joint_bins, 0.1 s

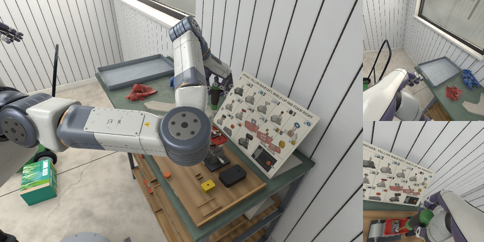R joints -13 90 33 106 56 -107 81, 423 -594 355, 1 0 -100, 23 -97 0, 24, tips 15 28 124, 24 67 125, 6 66 125, -10 40 57, -21 39 52. L joints 47 71 -15 121 80 -73 85, 518 273 437, 25 -72 -64, -91 -41 11, 96, tips 15 12 123, 21 -106 124, 4 -106 125, -13 -107 122, -28 -104 102. Torso joints 788. Camera -219 -630 739, 75 18 -63, 23 -97 0

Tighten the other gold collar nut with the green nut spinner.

132 122 129 130 124 130 116 69 128 125 128 128 130 128 128 131 129 128 128 128 128 128 128 128 128 128 128 128 128 128 255 128 128 128 128 128 128 128 128 128 128 128 128 128 128 128 128
